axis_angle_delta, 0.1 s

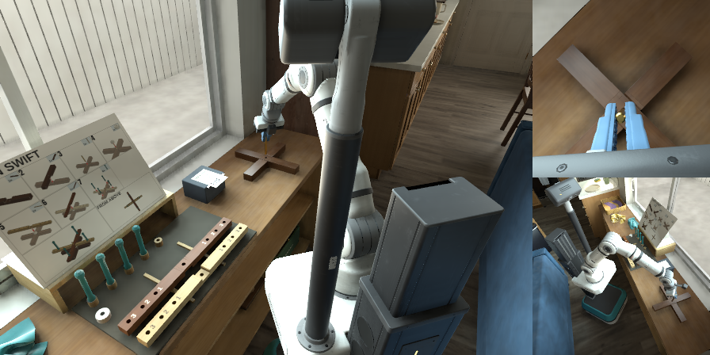R 731 60 125, 42 4 -91, 9 -100 0, 9. Base. Camera -459 363 773, 80 -20 -57, -25 -97 -1

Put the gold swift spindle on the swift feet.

position: 0.0 0.0 -0.5; rotation: 0.65 0.50 0.57 0.1; gripper: 0.0
base: 0.0 0.0 0.0
